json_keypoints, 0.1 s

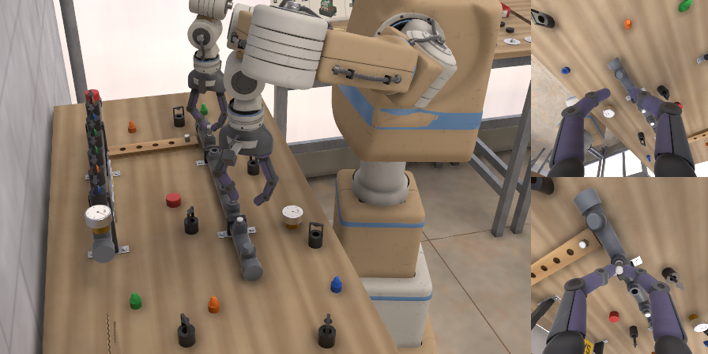R 399 -148 84, 0 0 -100, -97 25 0, 7, tips 0 -13 145, 0 11 146. L 290 272 180, 0 0 -100, 97 -26 0, 27, tips 0 22 146, 0 -21 147. Base. Camera 239 1190 840, 2 -83 -56, -100 -2 1
{"right": {"points": [399.1, -148.1, 203.5, 412.6, -151.6, 83.5, 386.2, -144.7, 83.5], "thumb": [0.0, -12.7, 145.4], "index": [0.0, 11.2, 145.9]}, "left": {"points": [289.3, 272.4, 299.7, 312.3, 266.2, 179.8, 266.9, 278.4, 179.7], "thumb": [0.0, 22.2, 146.1], "index": [0.0, -21.4, 146.5]}, "base": [0.0, 0.0, 0.000]}

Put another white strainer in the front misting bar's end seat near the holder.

{"right": {"points": [399.0, -148.3, 193.8, 409.2, -150.8, 73.9, 389.9, -145.8, 73.8], "thumb": [0.0, -2.8, 141.0], "index": [0.0, -3.6, 139.0]}, "left": {"points": [289.3, 272.4, 299.7, 312.3, 266.4, 179.7, 266.8, 278.6, 179.6], "thumb": [0.0, 22.1, 146.1]}}
